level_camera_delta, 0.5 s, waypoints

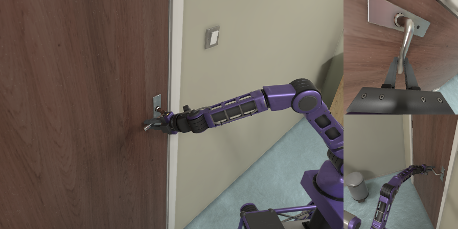R -82 652 920, -75 42 50, 43 90 -11, 17. Camera 1727, 1 55 84, 100 -2 0

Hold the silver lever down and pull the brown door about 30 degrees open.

R511543513529500471483
